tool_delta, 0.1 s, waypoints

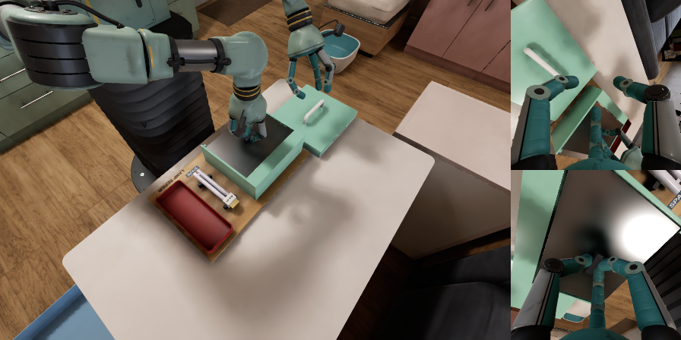R -21 510 421, 0 100 0, -76 0 65, 5, tips 0 -13 145, 5 8 141, -5 8 142. L 158 433 518, 33 79 -52, 55 -61 -58, 59, tips 0 38 147, 33 -19 147, -33 -19 146. Base. Camera 610, -1 86 52, 100 1 0

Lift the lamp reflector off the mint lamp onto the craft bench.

R500500474500500500535t500535471i468475461m532475460 L500500500t500500500i500500500m499499501 B500500500
